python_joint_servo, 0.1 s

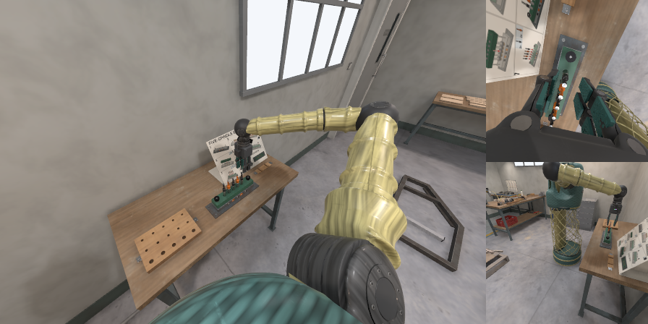R joints 130 76 39 114 -87 -75 -58, 611 -497 1020, 0 1 -100, -100 -2 0, 39. Torso joints 750. Base. Camera 114 -57 1608, 57 -51 -64, -66 -75 0
arm.servo_j([2.267, 1.332, 0.680, 1.987, -1.511, -1.312, -1.014])
arm.gripper.move(0.039)
torso.move(0.750)
base.move(0.000, 0.000, 0.000)

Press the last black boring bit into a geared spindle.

arm.servo_j([2.356, 1.382, 0.691, 2.033, -1.495, -1.421, -1.007])
arm.gripper.move(0.071)
